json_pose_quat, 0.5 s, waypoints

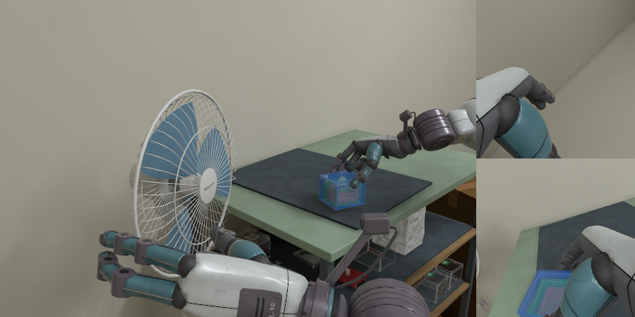R 711 -383 101, 47 58 -67, 78 -63 0, 53, tips 23 8 153, 21 106 154, 9 56 78. L 713 366 283, 92 -40 -2, -39 -89 -24, 119, tips 21 14 152, 30 -130 154, 6 -130 154. Base. Camera 420 722 537, 46 -83 -32, -88 -48 -3
{"right": {"position": [0.711, -0.383, 0.101], "rotation": [0.177, -0.825, -0.392, -0.368], "gripper": 0.053, "thumb": [0.023, 0.008, 0.153], "index": [0.021, 0.106, 0.154], "middle": [0.009, 0.056, 0.078]}, "left": {"position": [0.713, 0.366, 0.283], "rotation": [0.056, 0.677, -0.229, 0.697], "gripper": 0.119, "thumb": [0.021, 0.014, 0.152], "index": [0.030, -0.130, 0.154], "middle": [0.006, -0.130, 0.154]}, "base": [0.000, 0.000, 0.000]}

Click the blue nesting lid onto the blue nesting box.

{"right": {"position": [0.711, -0.383, 0.102], "rotation": [0.177, -0.824, -0.392, -0.368], "gripper": 0.038, "thumb": [0.023, 0.022, 0.153], "index": [0.022, 0.093, 0.155], "middle": [0.009, 0.056, 0.079]}}
